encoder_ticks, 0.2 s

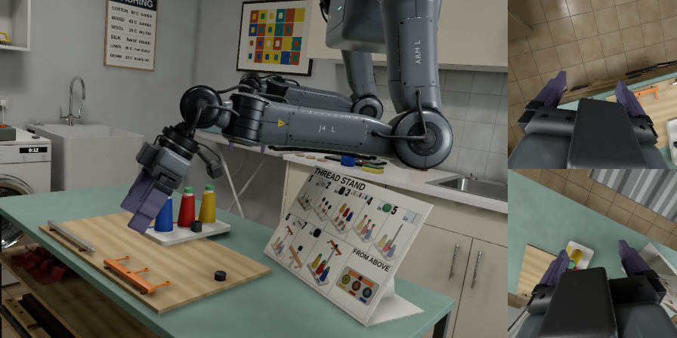R joints -29 16 7 128 2 -103 97, 260 -384 1079, -4 -29 -96, -99 13 0, 94. L joints -17 11 -1 114 11 -71 18, 428 334 1050, 44 19 -88, 39 -92 0, 94. Torso joints 704. Base. Camera 245 1035 1280, -1 -98 -19, -99 -1 10
1715,2229,2125,3509,2069,878,3154,94,1860,2168,2036,3344,2176,1237,2251,94,704,0,0,2048

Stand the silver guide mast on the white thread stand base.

1715,2230,2123,3509,2069,878,3157,94,1860,2167,2038,3345,2174,1236,2250,94,704,-2,1,1977
